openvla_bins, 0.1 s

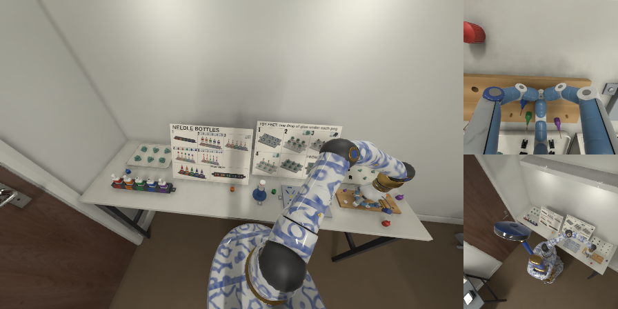R 612 235 750, -2 69 73, -83 -42 38, 9, tips 0 -12 132, 11 6 132, -10 6 133. Base. Camera 1508, 0 -69 -73

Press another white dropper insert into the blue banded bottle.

128 127 124 128 128 128 0 128 128 128 128 128 128 128 128 128 128 128 128
